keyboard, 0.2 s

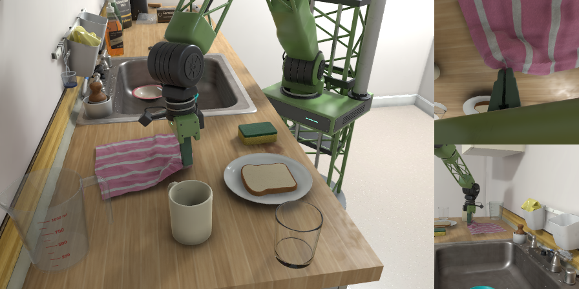R -67 497 751, 7 100 -5, -32 7 95, 2. Camera 1432, 0 51 86, 100 0 0

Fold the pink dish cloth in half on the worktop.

> a2 w3 x2
